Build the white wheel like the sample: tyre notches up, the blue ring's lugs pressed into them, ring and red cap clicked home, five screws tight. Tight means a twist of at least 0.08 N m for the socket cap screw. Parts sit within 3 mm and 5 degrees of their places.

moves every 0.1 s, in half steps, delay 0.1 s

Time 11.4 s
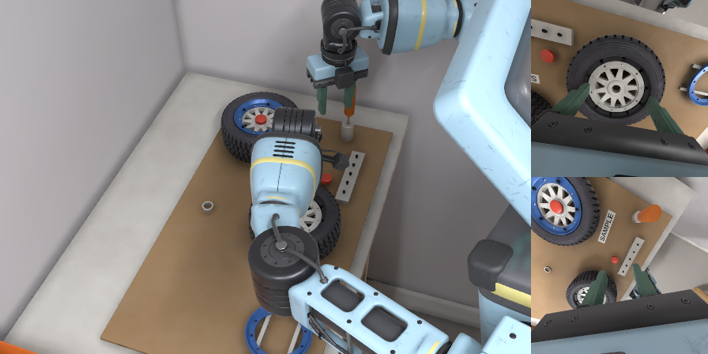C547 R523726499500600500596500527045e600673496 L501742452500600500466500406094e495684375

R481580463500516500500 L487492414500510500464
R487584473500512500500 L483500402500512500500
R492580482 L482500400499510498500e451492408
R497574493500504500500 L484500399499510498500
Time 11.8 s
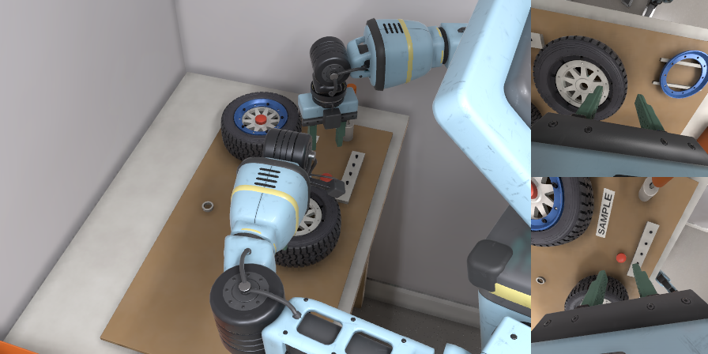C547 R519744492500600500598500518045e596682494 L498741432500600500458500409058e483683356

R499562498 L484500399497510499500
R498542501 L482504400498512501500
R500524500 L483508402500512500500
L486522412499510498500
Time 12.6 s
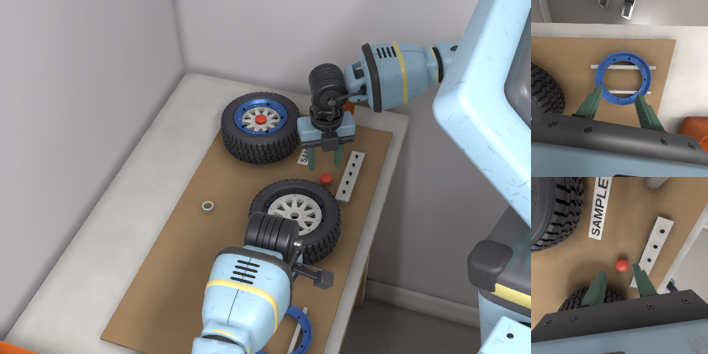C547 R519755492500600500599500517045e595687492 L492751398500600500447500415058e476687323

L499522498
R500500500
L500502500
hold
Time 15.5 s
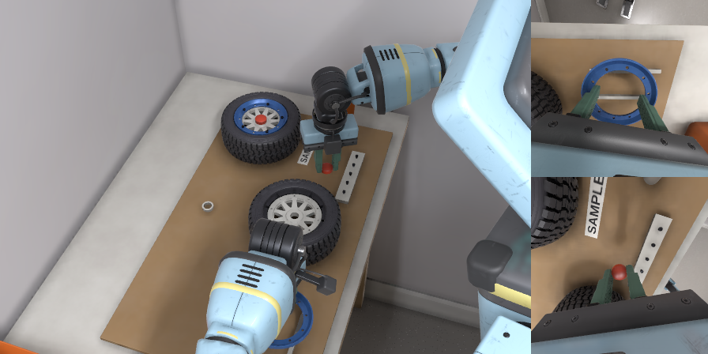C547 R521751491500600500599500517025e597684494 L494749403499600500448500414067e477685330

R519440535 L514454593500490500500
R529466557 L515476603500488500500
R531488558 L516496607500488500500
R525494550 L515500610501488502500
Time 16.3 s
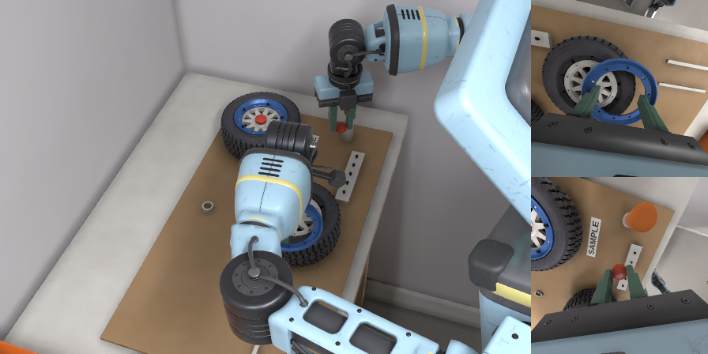C547 R529739507500600500599500517025e605680498 L501741449500600500465500406067e493683373

L506502546
L501502526500498500500
hold
hold
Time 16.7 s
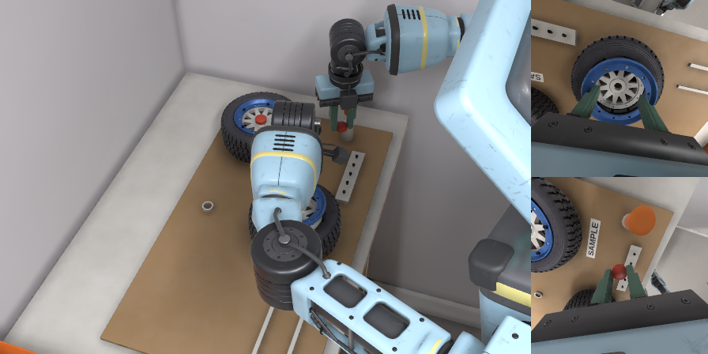C547 R529740507500600500599500517025e605680498 L502741456500600499467499406067e499683379

hold
L500500500
hold
hold
L503512501
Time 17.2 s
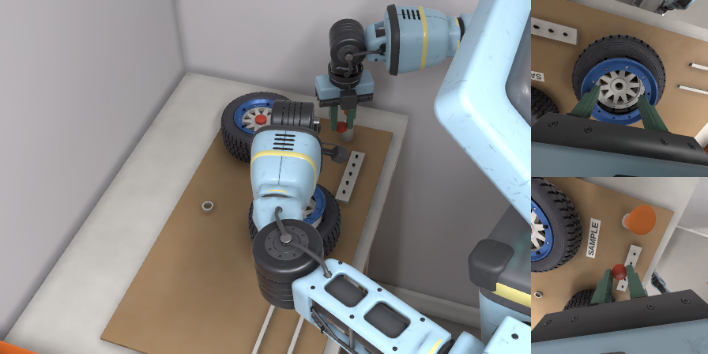C547 R529740507500600500599500517025e605680498 L502741456500600499467500406067e499683379

L503522501
L503528501
L500528500
L500524500
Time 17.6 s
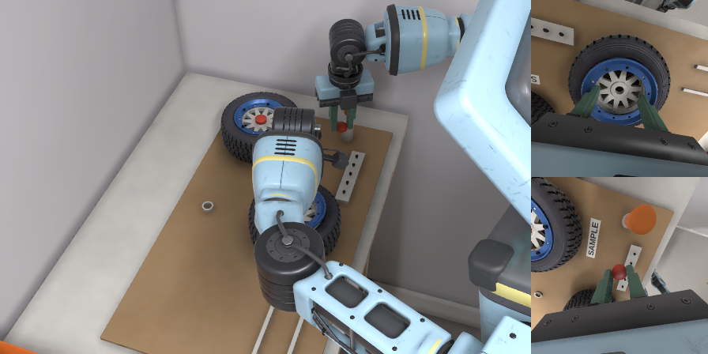C547 R529740506500600500599500517025e605680498 L502747456500600499467499406067e499686380

L500518500500500500507
L500516500
L500520500
L500526500500500500500
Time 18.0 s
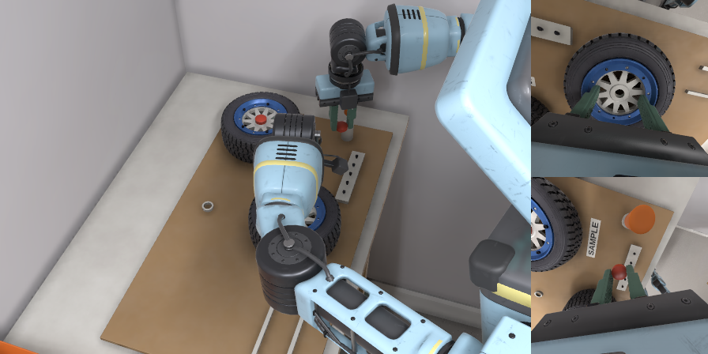C547 R529739506500600500599500517025e605680498 L502749456500600500467500406068e500687380

L500532500
L500536500
L500540500
hold
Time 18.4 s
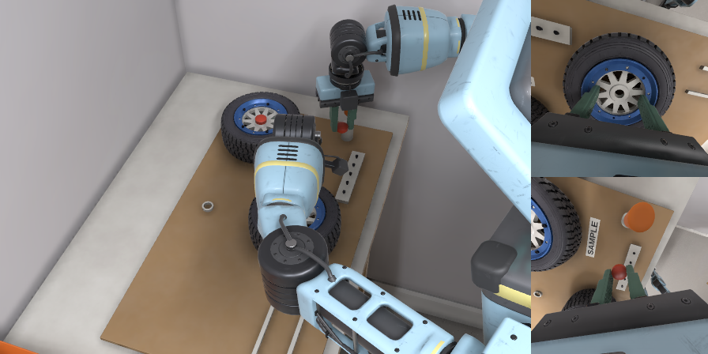C547 R529740506500600500599500517025e605680498 L502749456500600500467500406068e500687380

L500538500500500500503
R495498504 L500530500500500500503
L500520500500500500503
L500510500
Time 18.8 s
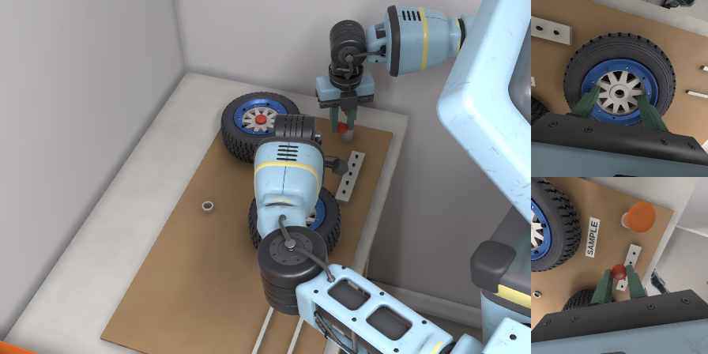C547 R529740506500600500599500517025e605680498 L502749456500600500467500406067e500687380

L500500500
L500496500
L500492500
hold
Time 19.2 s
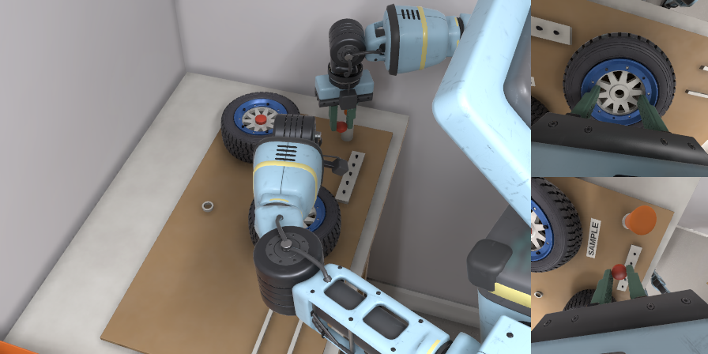C547 R529739507500600500599500517025e605680498 L502749456499600500467500406067e499687379

hold
hold
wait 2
L502500499
L502504499499500498490
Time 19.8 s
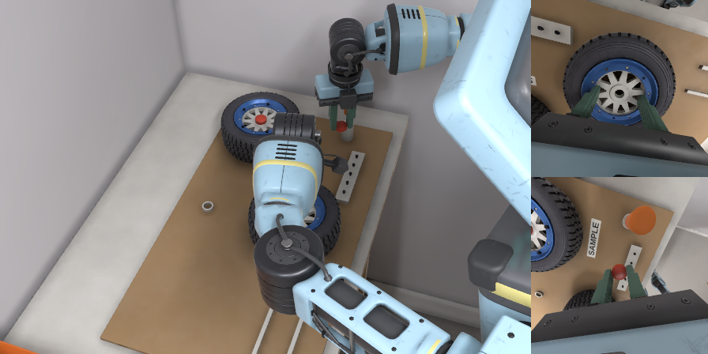C547 R529739507500600500599500517025e605679498 L502748456499600500467500406067e499687379

hold
L500502500500500500500
L500504500
L500502500
L500490500
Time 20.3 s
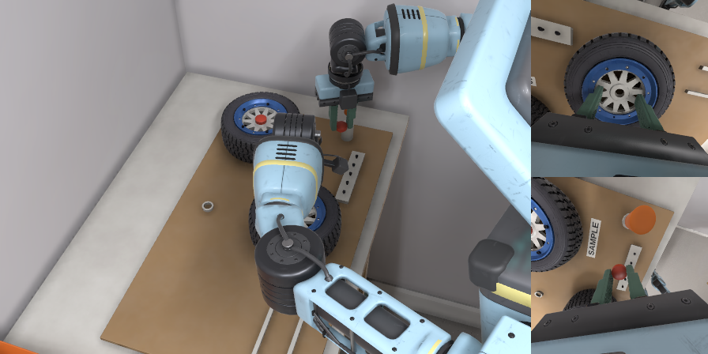C547 R529739507500600500599500517025e605680498 L502749456500600500467500406057e499687379

L499474498
L493458490
R499500498 L485448476
R494500487 L468460451
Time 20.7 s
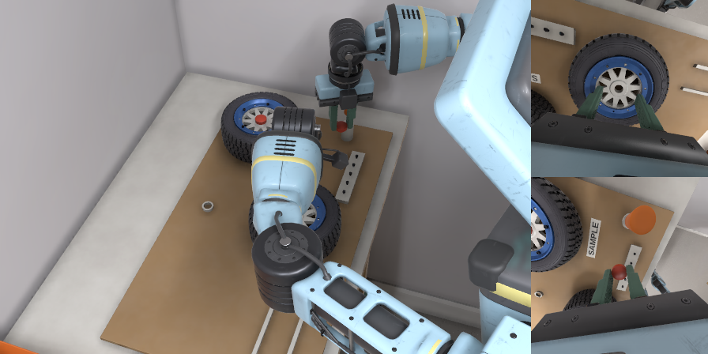C547 R529739507500600500599500517025e605679498 L501741455500600500467500406057e496682377

R486502474 L453480427
R472502449 L444492416
R462500427 L442492412
R453500414e454494477 L444492413
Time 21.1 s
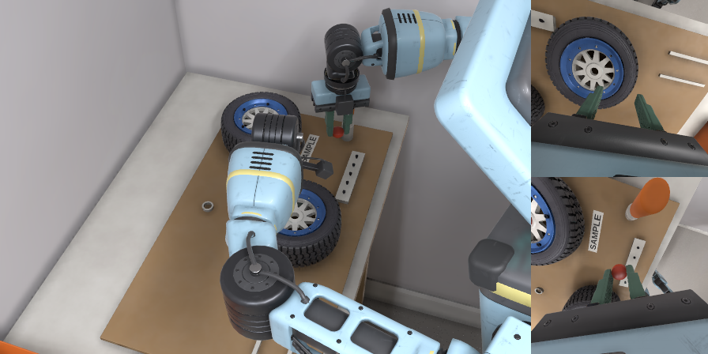C547 R524739498500600500599500517025e600680496 L491737439500600500467500406057e484681359

R451500408498500501500 L445492415
R449500404 L444494413
R448500403 L444494411
R449500404 L445494415
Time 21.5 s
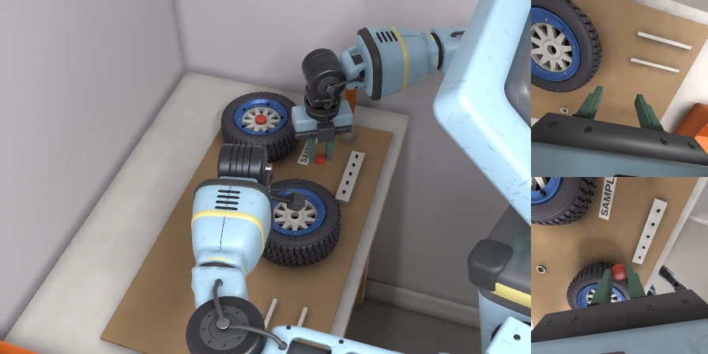C547 R512739475500600500599500517025e588679488 L477735417500600500467500406057e478680339

R453502407 L447494419
R460506424 L456494432
R468510440 L467496447
R482514466 L479498468
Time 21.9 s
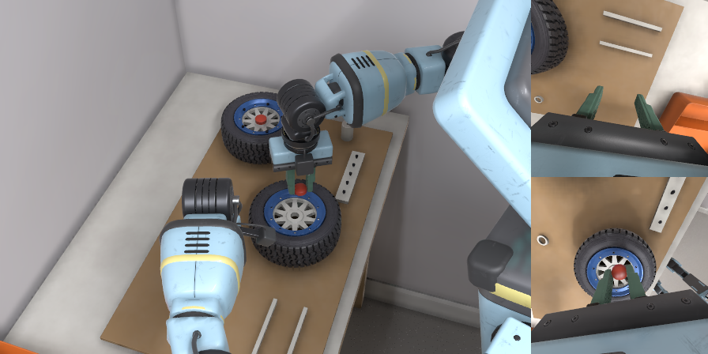C547 R504740459500600500599500517025e577680479 L467734403500600500467500406057e476679325

R493514485 L488498484
R498510496
hold
R500500500
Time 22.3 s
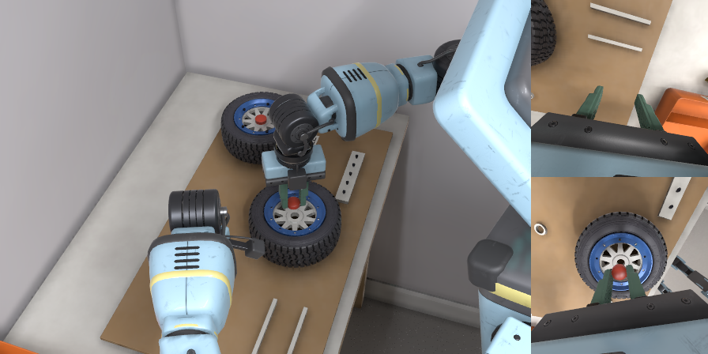C547 R502742456500600500599500517025e576681477 L465733399500600500467500406057e476679323

hold
hold
R501510502
R503518501
R503526501
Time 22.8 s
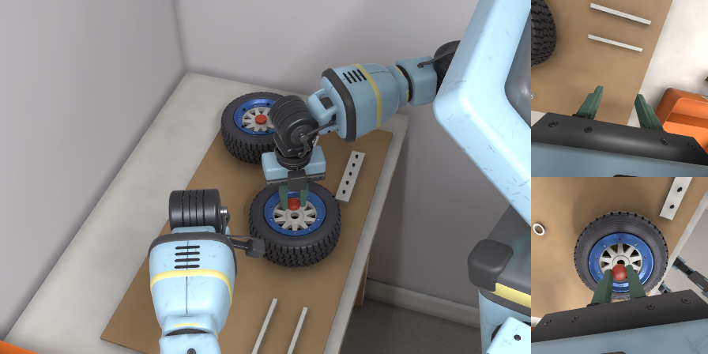C547 R502745456500600500599500517025e576682477 L465733399500600500467500406057e476679323

R503528501
R503526501
R500518500
R500514500
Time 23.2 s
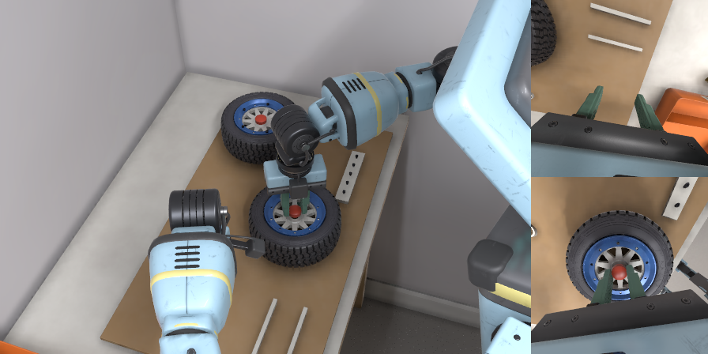C547 R502749456500600500599500517025e576685477 L465733399500600500467500406057e476679323

R500516500
R500522500
R500528500 L498502501
R501526502
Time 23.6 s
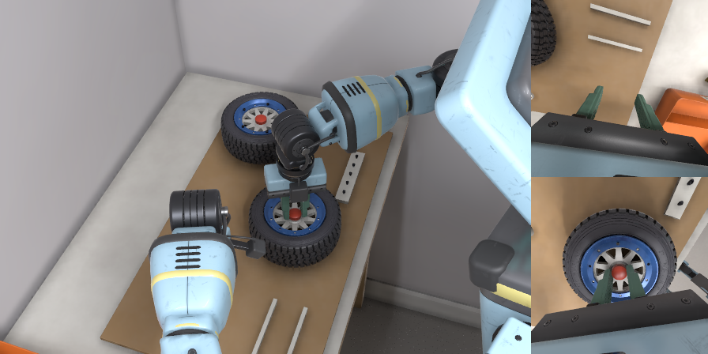C547 R503751456500600500599500517025e576686477 L466733399500600500467500406057e476679323

R501532502
R501536502
R501538502
R501540502
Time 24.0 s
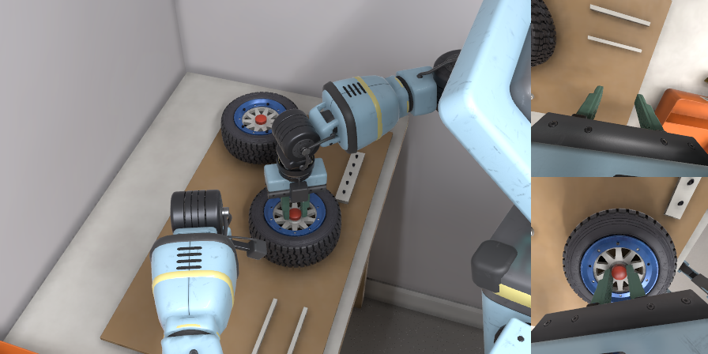C547 R503751456499600500599501517025e576686477 L466733399500600500467500406057e476679323

R501538502
R501530502
R501522502
R501512502
R501502502
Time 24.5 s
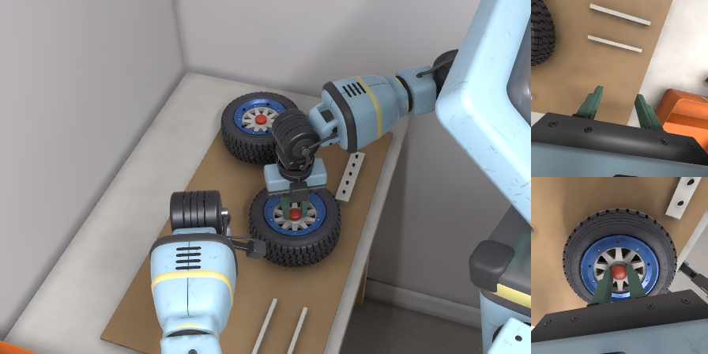C547 R503751456499600500599501517025e576686477 L465734399500600500467500406057e476680323

R501496502
R501490502
hold
hold
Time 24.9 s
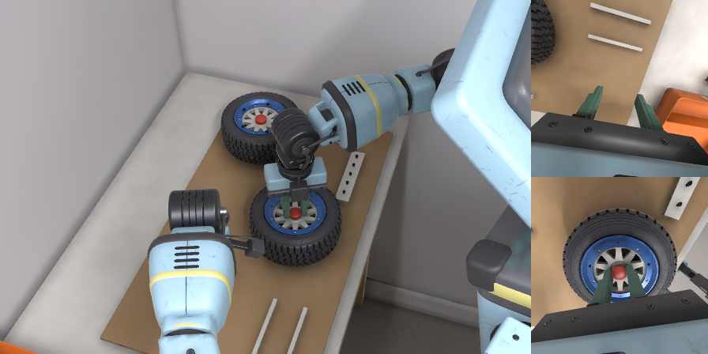C547 R503750456500600500599500517025e576686477 L465733399500600500467500406057e476679323

R499496498
hold
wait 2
R500504500
R500508500500500500511
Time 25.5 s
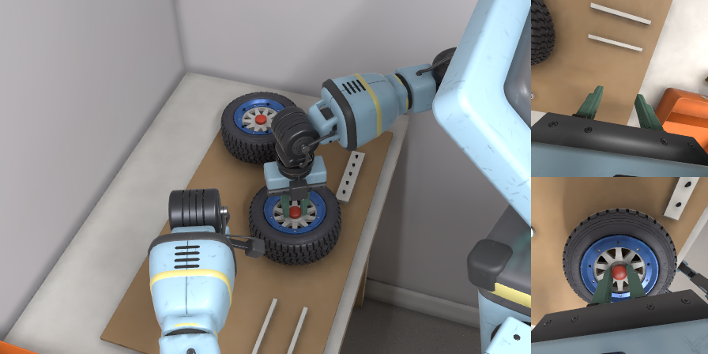C547 R503750456500600500599500517025e576685477 L465733399500600500467500406057e476679323

R500508500
hold
hold
R502500499
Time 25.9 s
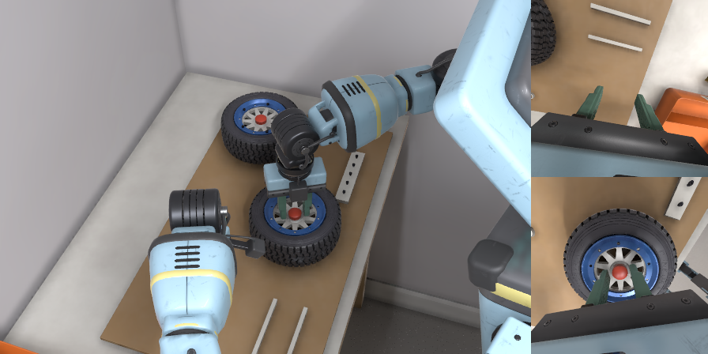C547 R502751456500600500599500517036e576686477 L465733399500600500467500406057e476679323

R502490499
R500478500500500500478
R500474500
R503472501500502500500
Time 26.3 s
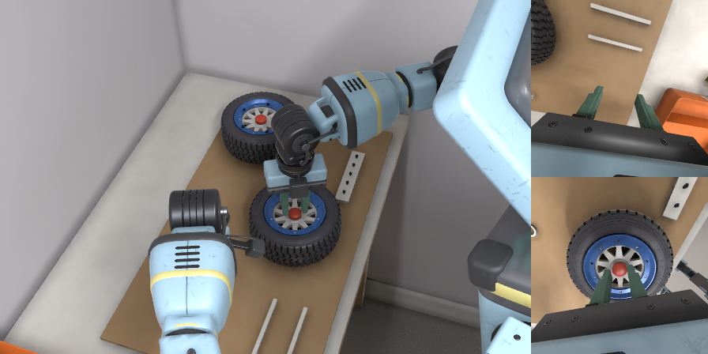C547 R502747456499600500599501517014e576684478 L465733399500600500467500406057e476679323

R507470506499518498500
R512470512499536498500
R519482518500554500500
R524494520500568500500
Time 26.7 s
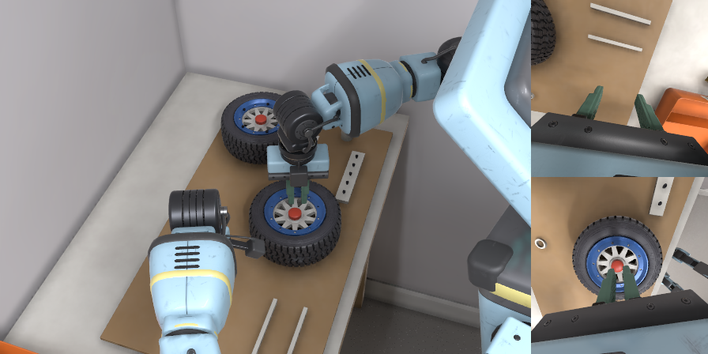C547 R506741459500600500599500485014e579681481 L465733399500600500467500406057e476679323

R528500522500574500500
R528500522499576498500
R528502522497578499500
R526502523500578500500
